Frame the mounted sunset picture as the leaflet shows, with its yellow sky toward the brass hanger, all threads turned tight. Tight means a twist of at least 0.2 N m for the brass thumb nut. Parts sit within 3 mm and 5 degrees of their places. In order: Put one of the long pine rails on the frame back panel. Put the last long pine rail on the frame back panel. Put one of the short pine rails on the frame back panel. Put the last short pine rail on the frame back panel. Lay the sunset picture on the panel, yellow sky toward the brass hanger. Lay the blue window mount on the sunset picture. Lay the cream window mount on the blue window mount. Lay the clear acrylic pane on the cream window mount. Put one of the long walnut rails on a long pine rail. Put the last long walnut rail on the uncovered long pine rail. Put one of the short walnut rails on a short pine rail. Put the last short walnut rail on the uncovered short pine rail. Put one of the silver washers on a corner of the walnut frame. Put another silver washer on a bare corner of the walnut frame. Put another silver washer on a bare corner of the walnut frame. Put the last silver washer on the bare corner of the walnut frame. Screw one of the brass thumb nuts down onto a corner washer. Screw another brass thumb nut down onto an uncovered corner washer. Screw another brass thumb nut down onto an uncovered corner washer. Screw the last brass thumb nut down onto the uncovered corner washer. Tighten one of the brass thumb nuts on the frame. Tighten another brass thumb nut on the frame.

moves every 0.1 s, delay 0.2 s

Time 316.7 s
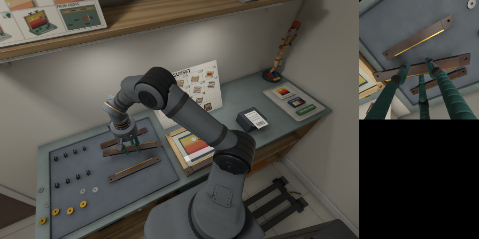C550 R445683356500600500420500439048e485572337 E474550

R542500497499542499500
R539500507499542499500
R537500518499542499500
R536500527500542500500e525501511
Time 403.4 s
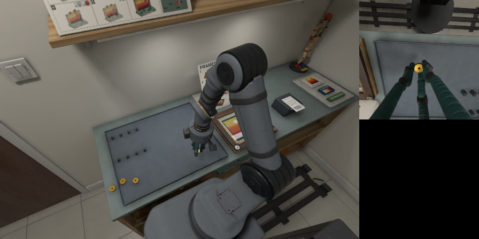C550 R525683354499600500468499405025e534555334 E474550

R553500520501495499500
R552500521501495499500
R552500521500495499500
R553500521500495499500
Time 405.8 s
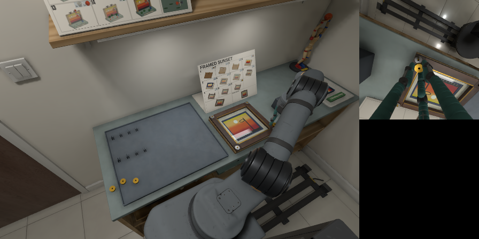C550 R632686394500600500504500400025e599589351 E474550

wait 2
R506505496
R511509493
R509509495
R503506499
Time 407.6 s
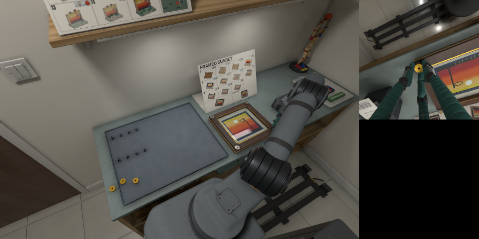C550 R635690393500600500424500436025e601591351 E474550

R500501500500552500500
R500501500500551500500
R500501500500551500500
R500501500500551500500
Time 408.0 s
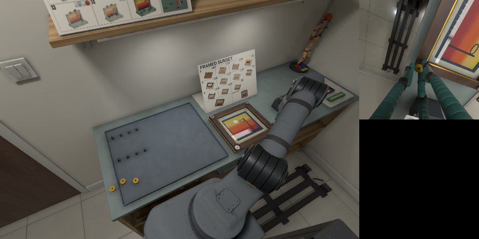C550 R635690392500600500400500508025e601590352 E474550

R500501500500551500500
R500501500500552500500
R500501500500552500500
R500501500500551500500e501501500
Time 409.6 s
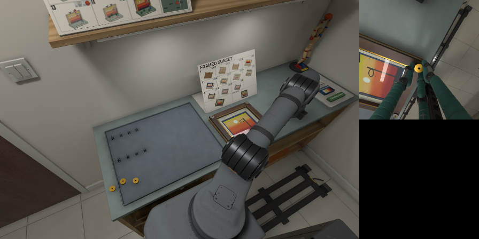C550 R635690393500600500600500494025e596591356 E474550

R500501500500529500500
R500501500500510500500
hold
hold
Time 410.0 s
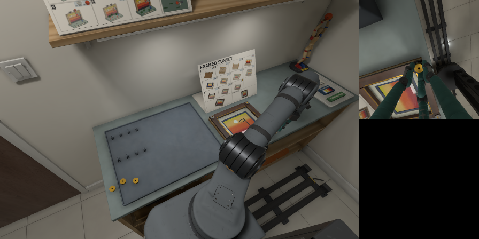C550 R635690393500600500576500435025e596591357 E474550

R500501500500499500510
R500501500500496500500
R500500500500477500500
R500499501500457500500
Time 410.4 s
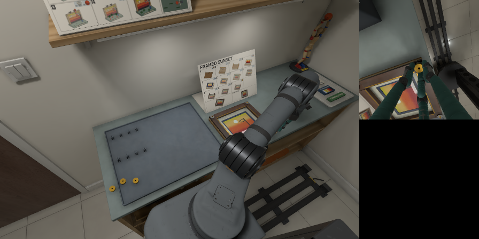C550 R635690392500600500575500434027e596591357 E474550

R501500501500449500500
R501500500500447500500
R500500499501447500500
R500500500501447500500
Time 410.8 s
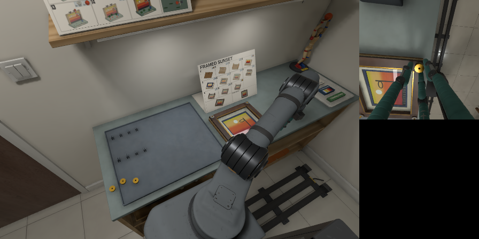C550 R635690393500600499598500481035e597591356 E474550

R500500500500447500500
R500500500500447500500
R500499500500447500500
R500499500500448500500
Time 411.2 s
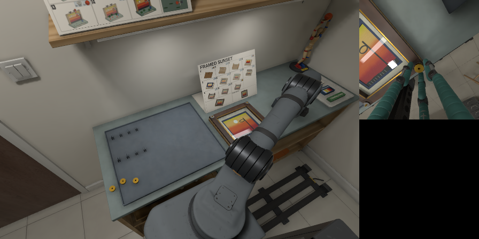C550 R635690393500600500581500558035e598590356 E474550

R500500500500448500500
R500501500500447500500
R500500500500447500500
R500500500500447501500
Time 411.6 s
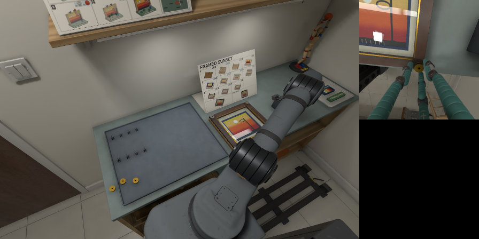C550 R635690393500600500515500599035e599589355 E474550

R500500500500447501500
R500500500500447500500
R500500500500447500500
R500500500500447500500e504504496
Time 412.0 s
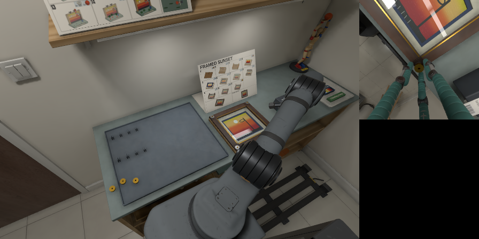C550 R635690392500600500439500579035e600590354 E474550

R500500500500448500500
R501500499500448500500
R500500500500447500500
R499500501500447500500
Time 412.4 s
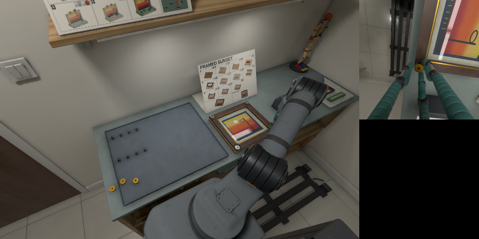C550 R635690393500600500401500511035e601591352 E474550

R499500500500447500500
R500500499500447500500
R500500500500447500500
R500501501500451500488
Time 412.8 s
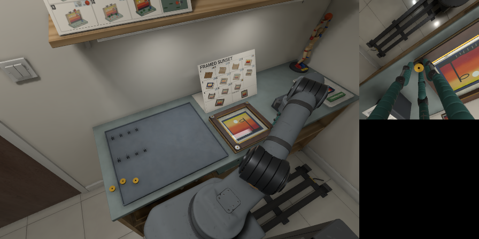C550 R635690393500600500424500436035e601591352 E474550

R500501500500470500500
R500500500500493500500
R500499500500520500500
R500499500500542500500e501501499
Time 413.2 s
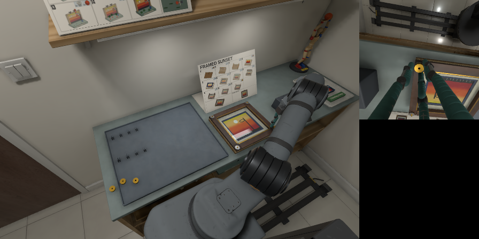C550 R635690392500600500479500402028e601592351 E474550

R500499500500551500500
R500499500500551500496
R500499500500551500500
R500499500500551500500
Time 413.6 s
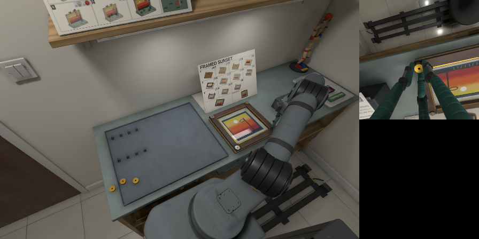C550 R635690392500600500434500424025e601592351 E474550

R500499500500551500500
R500499500500552500500
R500499500500552500500
R500499500500551500500
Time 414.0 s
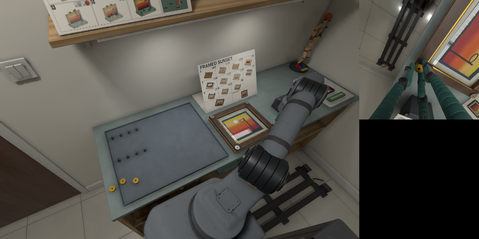C550 R635690392500600500400500492025e601591352 E474550

R500499500500551500500
R500499500500551500500
R500499500500551500500
R500499500500551500500e500500499
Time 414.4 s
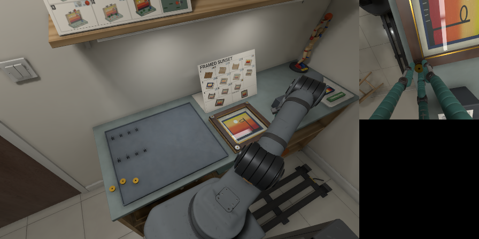C550 R635690392500600500424500565025e600590353 E474550

R500499500500551500500
R500499500501551500500
R500499500500551500500
R500499500500552500500
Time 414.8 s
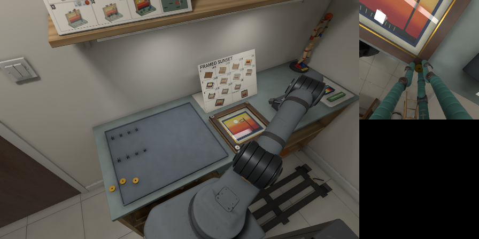C550 R635690393500600500491500600025e599590354 E474550

R500499500500552500500
R500499500500551500500
R500499500500551500500
R500499500500551500500
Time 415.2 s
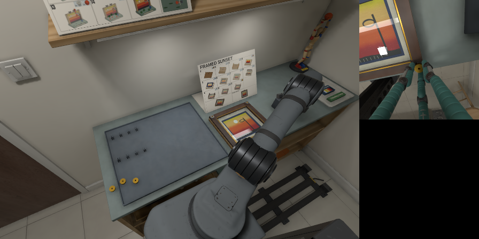C550 R635690392500600500564500577025e598590355 E474550

R500499500500551500500
R500499500500551500500
R500499500500551500500e499500501
R500499500500551500500
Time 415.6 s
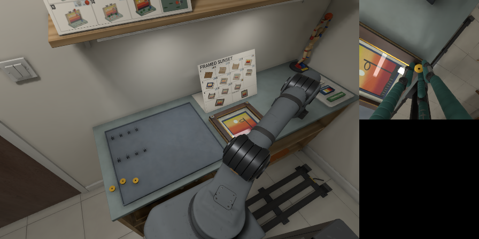C550 R635690392500600500600500510025e597590356 E474550

R500499500500551500500
R500499500500548500500
R500499500500530500500
hold
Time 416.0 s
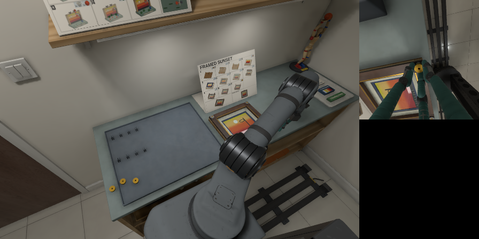C550 R635691392500600500578500437025e596591357 E474550

hold
R500498500500500500500
R500498500500500500510
hold
